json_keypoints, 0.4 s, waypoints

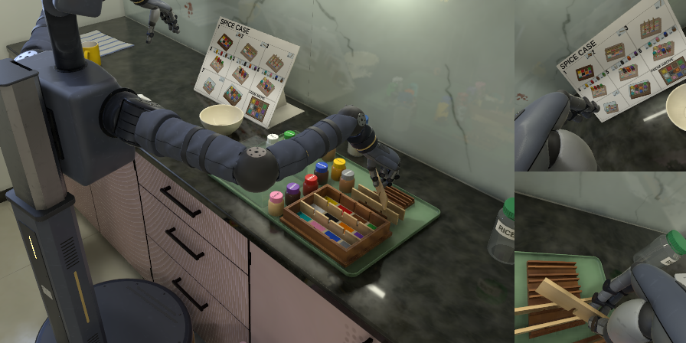R 482 -657 120, -1 3 -100, 66 -75 -3, 0, tips 15 40 124, 24 55 126, 7 55 125, -10 42 56, -22 42 51. L 479 149 334, 0 0 -100, -100 0 0, 96, tips 15 12 123, 21 -106 124, 4 -106 125, -13 -107 122, -28 -104 102. Base. Camera -621 -1148 960, 63 52 -57, 64 -77 0
{"right": {"points": [482.8, -660.8, 239.5, 475.3, -649.8, 119.8, 488.7, -664.9, 119.3], "thumb": [14.6, 39.9, 124.4], "index": [23.6, 54.8, 125.6], "middle": [6.6, 55.3, 125.1], "ring": [-10.5, 42.3, 56.2], "little": [-22.1, 42.1, 50.8]}, "left": {"points": [479.1, 148.8, 453.6, 421.1, 148.8, 333.7, 537.1, 148.9, 333.6], "thumb": [15.1, 12.0, 123.1], "index": [21.1, -105.7, 124.2], "middle": [4.0, -106.2, 125.3], "ring": [-12.5, -106.9, 121.6], "little": [-28.1, -104.4, 102.2]}, "base": [0.0, 0.0, 0.000]}

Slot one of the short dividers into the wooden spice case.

{"right": {"points": [410.5, -662.8, 242.6, 407.4, -646.9, 123.3, 412.2, -666.5, 122.3], "thumb": [16.7, 54.9, 118.8], "index": [21.9, 46.8, 122.6], "middle": [5.6, 48.8, 122.2], "ring": [-10.8, 42.6, 56.0], "little": [-21.7, 42.1, 50.6]}, "left": {"points": [479.2, 148.9, 453.5, 421.3, 148.9, 333.5, 537.3, 148.9, 333.5]}}
